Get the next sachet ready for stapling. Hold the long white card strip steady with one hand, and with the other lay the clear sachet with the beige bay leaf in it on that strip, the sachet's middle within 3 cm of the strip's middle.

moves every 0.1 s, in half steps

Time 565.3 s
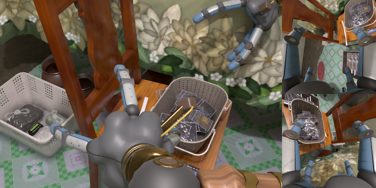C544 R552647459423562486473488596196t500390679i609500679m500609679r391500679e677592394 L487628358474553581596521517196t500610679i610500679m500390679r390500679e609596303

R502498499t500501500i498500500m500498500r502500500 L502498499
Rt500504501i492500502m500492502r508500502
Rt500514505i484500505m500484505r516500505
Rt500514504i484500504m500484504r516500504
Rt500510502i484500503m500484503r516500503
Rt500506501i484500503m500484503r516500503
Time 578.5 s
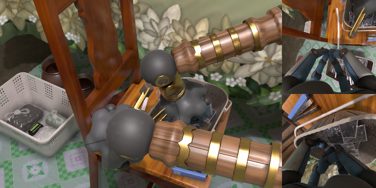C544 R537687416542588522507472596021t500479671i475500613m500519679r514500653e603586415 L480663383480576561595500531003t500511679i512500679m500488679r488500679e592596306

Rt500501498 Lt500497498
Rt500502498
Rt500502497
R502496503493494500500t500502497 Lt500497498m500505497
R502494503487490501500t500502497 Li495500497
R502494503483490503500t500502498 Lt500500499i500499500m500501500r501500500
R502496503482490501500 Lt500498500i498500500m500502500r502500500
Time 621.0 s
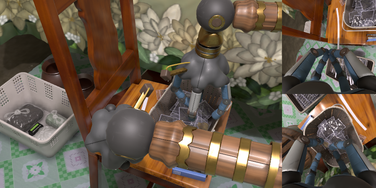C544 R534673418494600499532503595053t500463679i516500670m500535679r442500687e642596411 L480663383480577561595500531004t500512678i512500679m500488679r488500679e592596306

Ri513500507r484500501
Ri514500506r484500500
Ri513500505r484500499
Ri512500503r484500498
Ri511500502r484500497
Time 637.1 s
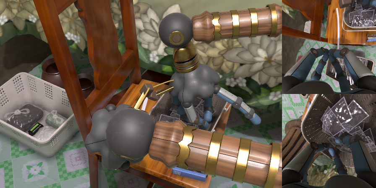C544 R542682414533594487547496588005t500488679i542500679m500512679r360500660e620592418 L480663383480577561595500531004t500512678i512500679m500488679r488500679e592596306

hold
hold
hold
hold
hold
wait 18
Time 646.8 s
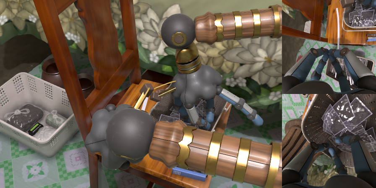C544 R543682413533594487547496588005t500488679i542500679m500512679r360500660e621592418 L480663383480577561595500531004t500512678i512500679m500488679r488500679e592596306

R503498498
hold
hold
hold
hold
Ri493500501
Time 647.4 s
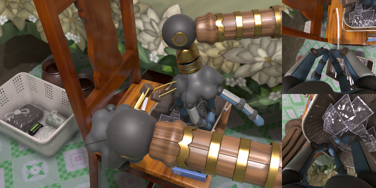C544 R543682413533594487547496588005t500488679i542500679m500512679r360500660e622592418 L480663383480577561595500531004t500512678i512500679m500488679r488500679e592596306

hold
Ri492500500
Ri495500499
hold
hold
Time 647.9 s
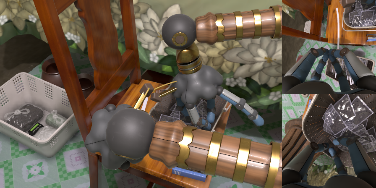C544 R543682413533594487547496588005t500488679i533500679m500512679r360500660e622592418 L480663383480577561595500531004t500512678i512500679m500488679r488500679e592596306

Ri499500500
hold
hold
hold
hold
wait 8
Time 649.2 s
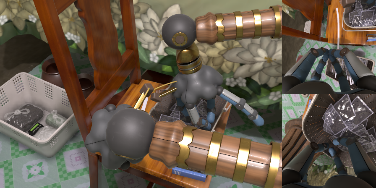C544 R543682413533594487547496588005t500488679i533500679m500512679r360500660e622592418 L480663383480577561595500531004t500512678i512500679m500488679r488500679e592596306

hold
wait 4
R501498502505500509500
R500498504510500517500
R501502502512500521500
R503506501512500521500
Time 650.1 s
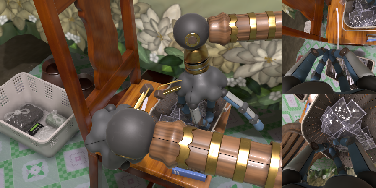C544 R543683414521598493547496588005t500488679i533500679m500512679r360500660e629594415 L480663383480576561595500531004t500512678i512500679m500488679r488500679e592596306

R504508500514500520500
R503506498514500520500
R505504497514498520500
R506504499515498521500
R504506500513500522500
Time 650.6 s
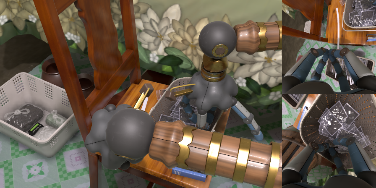C544 R543685414502600506548494588005t500488679i533500679m500512679r360500660e643596410 L480663383480576561595500531004t500512678i512500679m500488679r488500679e592596306

R503506498512500521500
R503506498514498520500
R503508498513498518500
R503504498507500512500
hold
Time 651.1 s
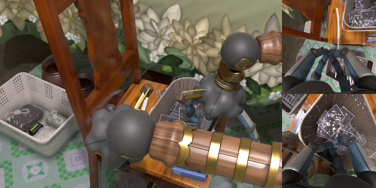C544 R543686414487598515548493587005t500488679i533500679m500512679r360500660e653596406 L480663383480576561595500531004t500512678i512500679m500488679r488500679e592596306

hold
hold
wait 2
R503500501
R501502502
hold
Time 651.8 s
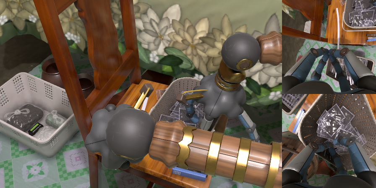C544 R543687414487598515548493587005t500488679i533500679m500512679r360500660e654596406 L480663383480577561595500531004t500512678i512500679m500488679r488500679e592596306

hold
hold
hold
hold
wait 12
R500500500504500502500
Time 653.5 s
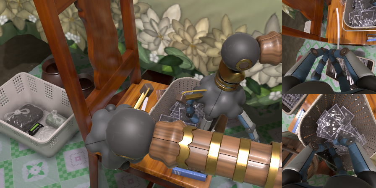C544 R543687414487598515548493587005t500488679i533500679m500512679r360500660e654596406 L480663383480577561595500531004t500512678i512500679m500488679r488500679e592596306

R497502499509500504500
R497504499512500505500
R497504499511500507500
R497504499507500508500
R498502501505498509500
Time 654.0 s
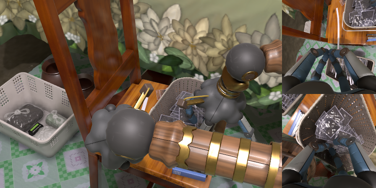C544 R542688414483596523549488587005t500488679i533500679m500512679r360500660e655596406 L480663383480577561595500531004t500512678i512500679m500488679r488500679e592596306

R497500502505498509500
R498500501504500507500
R500500500503500505500
hold
hold
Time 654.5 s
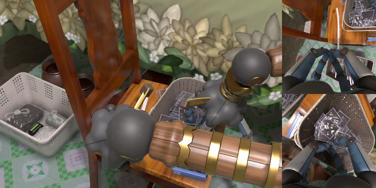C544 R541688415477594526549488587005t500488679i533500679m500512679r360500660e657596405 L480663383480577561595500531004t500512678i512500679m500488679r488500679e592596306

hold
hold
Ri493500500
hold
Ri493500500
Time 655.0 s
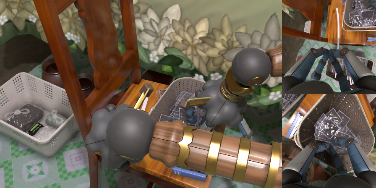C544 R541688415477594526549488587005t500488679i528500679m500512679r360500660e657596405 L480663383480577561595500531004t500512678i512500679m500488679r488500679e592596306

Ri493500500
Ri493500500
Ri493500500
Ri493500500
Ri493500499
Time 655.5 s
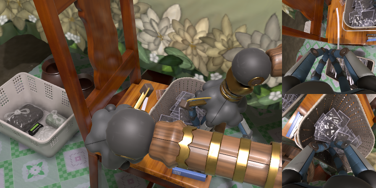C544 R541688415477594526549488587005t500488679i519500680m500512679r360500660e657596405 L480663383480577561595500531004t500512678i512500679m500488679r488500679e592596306

Ri494500499
hold
hold
hold
Lr504499498
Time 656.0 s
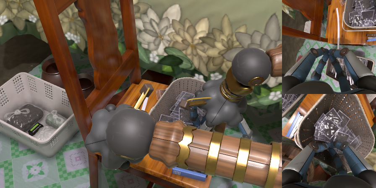C544 R541688415477594526549488587005t500488679i516500681m499512679r360500660e657596405 L480663383480577561595500531004t500512678i512500679m500488679r488500679e592596306

hold
hold
hold
hold
hold
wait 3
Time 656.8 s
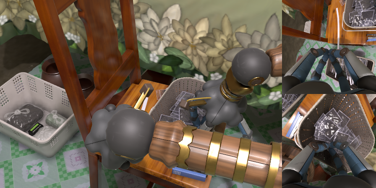C544 R541688415477594526549488587005t500488679i516500681m499512679r360500660e657596405 L480663383480577561595500531004t500512678i512500679m500488679r488500679e592596306

hold
hold
hold
hold
R500494500
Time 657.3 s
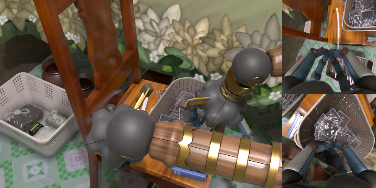C544 R541688415477594526549488587005t500488679i516500681m499512679r360500660e657596405 L480663383480577561595500531004t500512678i512500679m500488679r488500679e592596306

R500488500
R497484499
R497484499
R497486499
R499486498
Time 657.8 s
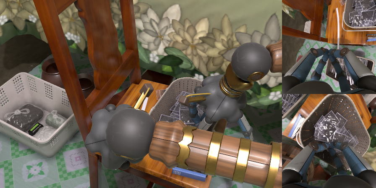C544 R540684414477594526549488587006t500487679i516500681m499512679r360500660e657596405 L480663383480577561595500531004t500512678i512500679m500488679r488500679e592596306

R496476500
R491466501
R489462502
R487462501
R489462502
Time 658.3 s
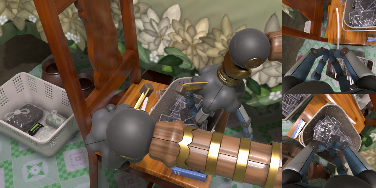C544 R537675415477594526549488587006t500487679i516500681m499512679r360500660e656596405 L480663383480576561595500531004t500512678i512500679m500488679r488500679e592596306

R489462502
R489466502
R491472501
R496482500
hold
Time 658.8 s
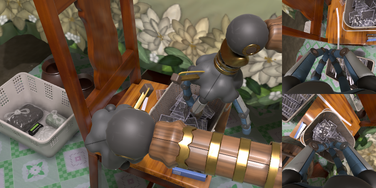C544 R535668415477594526548488587006t500487679i516500681m499513679r360500660e654596406 L480663383480577561595500531004t500512678i512500679m500488679r488500679e592596306

hold
hold
hold
hold
hold
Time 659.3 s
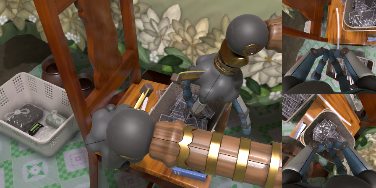C544 R535668415477594526549488587006t500487679i516500681m499513679r360500660e654596406 L480663383480577561595500531004t500512678i512500679m500488679r488500679e592596306

hold
hold
hold
Lr504500498
hold
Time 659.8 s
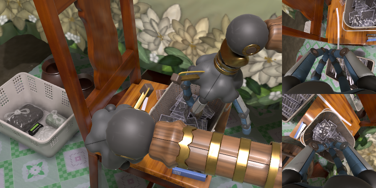C544 R535668415477594526549488587006t500487679i516500681m499513679r360500660e654596406 L480663383480577561595500531004t500512678i512500679m500488679r488500679e592596306

hold
hold
hold
hold
L517506509507504489500
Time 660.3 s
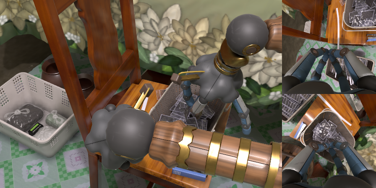C544 R535668415477594526549488587006t500487679i516500681m499513679r360500660e654596406 L481664383481576562595499531004t500512678i512500679m500488679r488500679e592596306

L532512516514508476500
L535514517516508472500
L532512516517508469500
L531512514517510469500
L531512514517510469500
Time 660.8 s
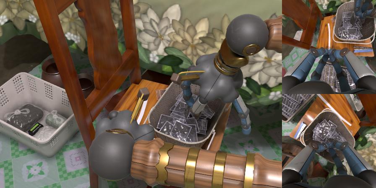C544 R535668415477594526549488587006t500487679i516500681m499513679r360500660e654596406 L489667388504569573593471522004t500512678i512500679m500488679r488500679e584595306

L531512514516510472500
L527510514513508479500
L517506509506504487500
hold
L503498501
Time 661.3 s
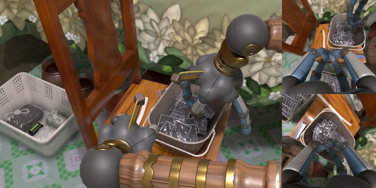C544 R535668415477594526549488587006t500487679i516500681m499513679r360500660e654596406 L495669391519560578588454514004t500512678i512500679m500488679r488500679e577594307

hold
hold
hold
hold
L503498501
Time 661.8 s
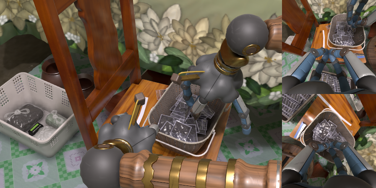C544 R535668415477594526549488587006t500487680i516500681m499513679r360500660e654596406 L495669391519560578588455514004t500512678i512500679m500488679r488500679e577594307

hold
hold
hold
hold
hold
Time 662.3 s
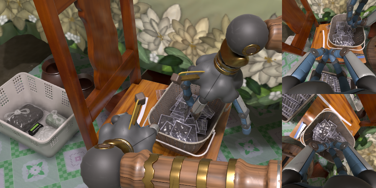C544 R535668415477594526549488587006t500487680i516500681m499513679r360500660e654596406 L496669391519560578588455514004t500512678i512500679m500488679r488500679e577594307

hold
hold
hold
hold
hold
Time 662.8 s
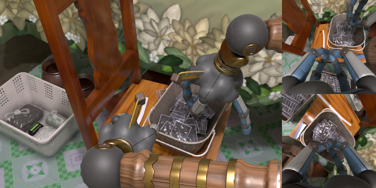C544 R535668415477594526549488587006t500487680i516500681m499513679r360500660e654596406 L496669391519560578588455514004t500512678i512500679m500488679r488500679e577594307

hold
hold
hold
hold
hold
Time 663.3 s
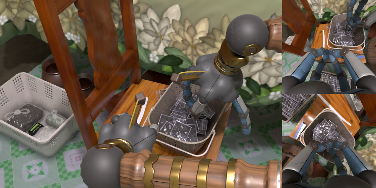C544 R535668415477594526549488587007t500487680i516500681m499513679r360500660e654596406 L496669391519560578588455514004t500512678i512500679m500488679r488500679e577594307

hold
hold
hold
hold
hold
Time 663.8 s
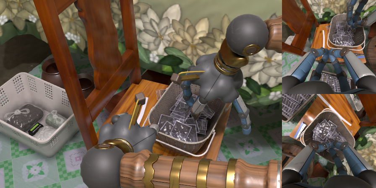C544 R535668415477594526549488587007t500487680i516500681m499513679r360500660e654596406 L496669391519560578588455514004t500512678i512500679m500488679r488500679e577594307

hold
hold
hold
hold
hold
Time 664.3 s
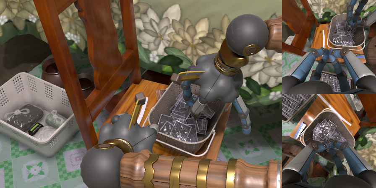C544 R535668415477594526549488587007t500487680i516500681m499513679r360500660e654596406 L496669391519560578588455514004t500512678i512500679m500488679r488500679e577594307

hold
hold
hold
hold
hold
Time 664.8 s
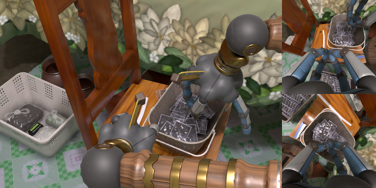C544 R535668415477594526549488587007t500487680i516500681m499513679r360500660e654596406 L496669391519560578588455514004t500512678i512500679m500488679r488500679e577594307

hold
hold
hold
hold
hold
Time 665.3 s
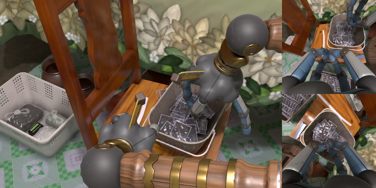C544 R535668415477594526549488587007t500487680i516500681m499513679r360500660e654596406 L496669391519560578588455514004t500512678i512500679m500488679r488500679e577594307

hold
hold
hold
hold
hold
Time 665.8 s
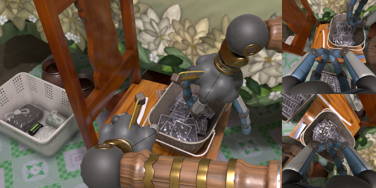C544 R535668415477594526549488587007t500487680i516500681m499513679r360500660e654596406 L496669391519560578588455514004t500512678i512500679m500488679r488500679e577594307

hold
hold
hold
hold
hold
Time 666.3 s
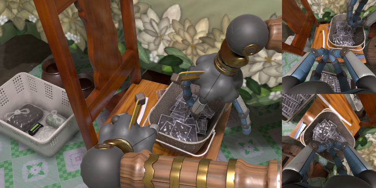C544 R535668415477594526549488587007t500487680i516501681m499513679r360500660e654596406 L496669391519560578588455514004t500512678i512500679m500488679r488500679e577594307

hold
hold
hold
hold
hold
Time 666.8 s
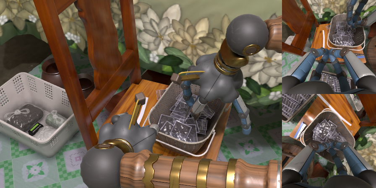C544 R535668415477594526549488587007t500487680i516501681m499513679r360500660e654596406 L496669391519560578588455514004t500512678i512500679m500488679r488500679e577594307

hold
hold
hold
hold
hold
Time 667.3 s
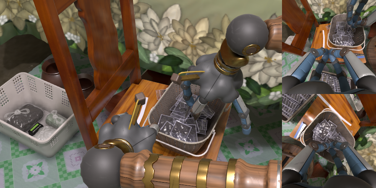C544 R535668415477594526549488587007t500487680i516501681m499513679r360500660e654596406 L496669391519560578588455514004t500512678i512500679m500488679r488500679e577594307

hold
hold
hold
hold
hold
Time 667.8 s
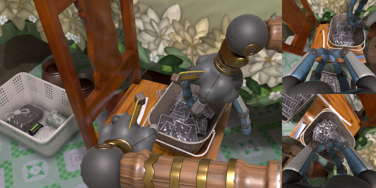C544 R535668415477594526549488587007t500487680i516501681m499513679r360500660e654596406 L496669391519560578588455514004t500512678i512500679m500488679r488500679e577594307

hold
hold
hold
hold
R498502504
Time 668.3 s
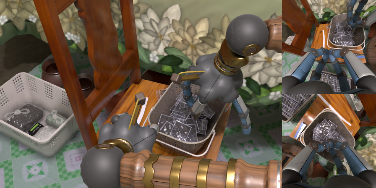C544 R535668415477594526549488587007t500487680i516501681m499513679r360500660e654596406 L496669391519560578588455514004t500512678i512500679m500488679r488500679e577594307

R493502508
R490502511
R492502510
R492504510
R493504508
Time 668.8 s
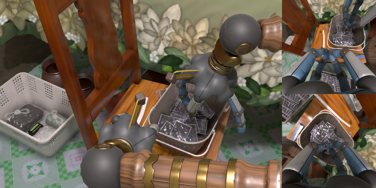C544 R532670417478594526549488587007t500487680i516501681m499513679r360500660e652596407 L496669391519560578588455514004t500512678i512500679m500488679r488500679e577594307

R499506503500500500500
R508510498
R511514496
R511514496500500500500
R511512496
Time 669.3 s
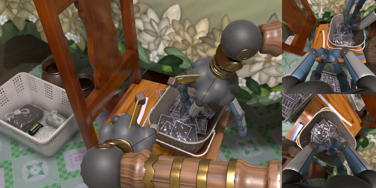C544 R534673417478594526549488587007t500487680i516501681m499513679r360500660e653596406 L496669391519560578588455514004t500512678i512500679m500488679r488500679e577594307

R511514496
R511514496
R512514497
R512514497
R511514496
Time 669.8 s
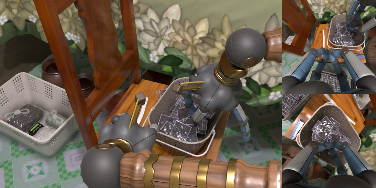C544 R537677416478594526549488587007t500487680i516501681m499513679r360500660e655596406 L496669391519560578588455514004t500512678i512500679m500488679r488500679e577594307

R510512497
R510512497
R510512497
R510512497
hold
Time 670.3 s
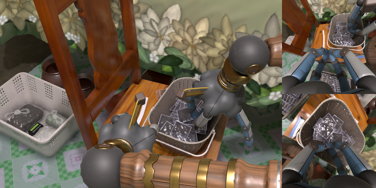C544 R539681415478594526549488587007t500487680i516501681m499513679r360500660e656596405 L496669391519560578588455514004t500512678i512500679m500488679r488500679e577594307

hold
hold
hold
hold
hold
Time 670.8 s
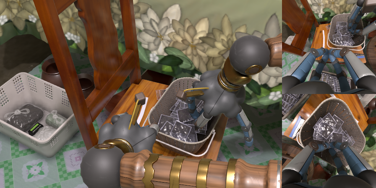C544 R539681415478594526549488587007t500487680i516501681m499513679r360500660e657596405 L496669391519560578588455514004t500512678i512500679m500488679r488500679e577594307

Rm501501500
Rm501507500
hold
Rm501507500
Rm500507500
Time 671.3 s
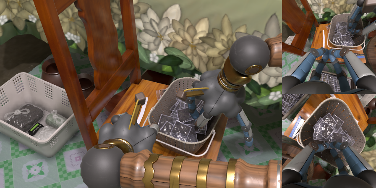C544 R539681415478594526549488587014t500487680i516501680m500520679r360500660e657596405 L496669391519560578588455514004t500512678i512500679m500488679r488500679e577594307

Rm500507500
Rm500506500
hold
hold
hold
Lr504499498
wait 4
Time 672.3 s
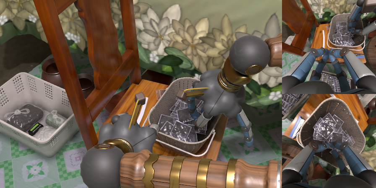C544 R539681415478594526549488587021t500487680i516501680m500527679r360500660e657596405 L496669391519560578588455514004t500512678i512500679m500488679r488500679e577594307

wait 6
Lm500503498
hold
hold
Lt500497499
hold
R506500499499500498500
R512498497 Li496500498
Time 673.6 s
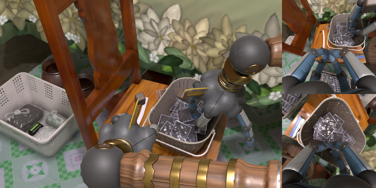C544 R539681415479594525548488587021t500487680i516501680m500527679r360500660e657596405 L496669391519560578588455514004t500511678i512499679m500487679r488499679e577594307

R516498495498500497500
R516498495498500497500
R511502498498500497500
R503508501
R498510504
